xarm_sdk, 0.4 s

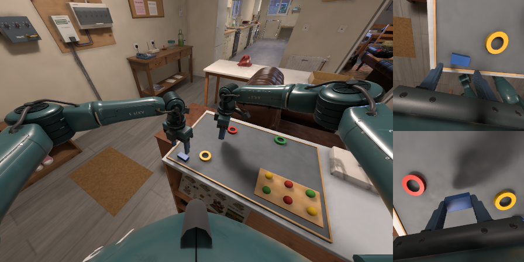R 577 -125 915, 1 -1 -100, -95 32 -1, 50. L 477 67 926, 0 -3 -100, -59 -81 2, 63. Base. Camera 113 0 1350, 74 0 -67, 0 -100 0
right.set_servo_cartesian([576.9, -125.3, 914.7, -179.3, -0.1, -108.7])
right.set_gripper_position(389)
left.set_servo_cartesian([476.7, 67.5, 926.0, 178.7, -0.6, -36.3])
left.set_gripper_position(490)
base.move(0.0, 0.0, 0.0)

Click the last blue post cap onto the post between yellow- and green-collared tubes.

right.set_servo_cartesian([552.3, -233.0, 974.7, -180.0, -0.1, -103.7])
right.set_gripper_position(312)
left.set_servo_cartesian([477.8, 59.9, 926.4, 178.8, -0.9, -36.6])
base.move(0.0, 0.1, 0.0)
